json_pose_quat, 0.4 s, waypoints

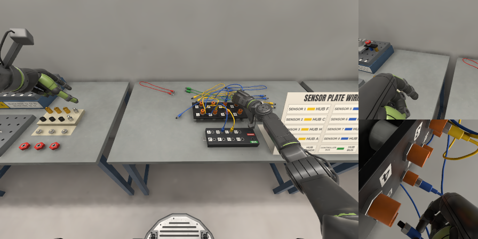R 746 -354 114, 90 -37 -25, 38 93 -2, 3, tips 19 33 107, 18 57 109, 7 45 62, -10 43 55, -22 42 51. L 471 363 337, 30 -36 -88, -76 -64 0, 48, tips 15 -4 124, 15 -90 125, 7 -44 75, -10 -40 66, -21 -39 59. Base. Head 0 48. Camera 102 1 619, 67 0 -75, 0 -100 0
{"right": {"position": [0.746, -0.354, 0.114], "rotation": [0.601, 0.146, 0.776, -0.124], "gripper": 0.003, "thumb": [0.019, 0.033, 0.107], "index": [0.018, 0.057, 0.109], "middle": [0.007, 0.045, 0.062], "ring": [-0.010, 0.043, 0.055], "little": [-0.022, 0.042, 0.051]}, "left": {"position": [0.471, 0.363, 0.337], "rotation": [0.103, 0.880, -0.409, 0.217], "gripper": 0.048, "thumb": [0.015, -0.004, 0.124], "index": [0.015, -0.090, 0.125], "middle": [0.007, -0.044, 0.075], "ring": [-0.010, -0.040, 0.066], "little": [-0.021, -0.039, 0.059]}, "base": [0.000, 0.000, 0.000], "head": [0.000, 0.839]}

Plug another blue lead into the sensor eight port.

{"right": {"position": [0.746, -0.354, 0.106], "gripper": 0.000, "thumb": [0.020, 0.042, 0.102], "index": [0.020, 0.049, 0.105], "middle": [0.007, 0.045, 0.063], "ring": [-0.010, 0.043, 0.056]}, "left": {"position": [0.471, 0.364, 0.336], "ring": [-0.010, -0.040, 0.065], "little": [-0.021, -0.040, 0.060]}, "base": [0.000, 0.000, 0.001], "head": [-0.001, 0.837]}
